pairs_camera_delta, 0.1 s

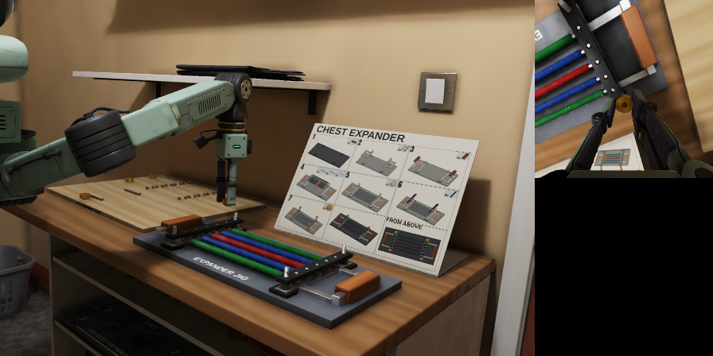R -90 42 1129, -5 98 18, -37 -19 91, 25. Base. Camera 354, 5 -98 -19

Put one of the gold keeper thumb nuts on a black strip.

position x=+3 y=-2 z=-1 rotation rx=+0.4 ry=-8.1 rz=-1.5 grip=-10 | base forward=+0 left=+0 turn_left=+0.0
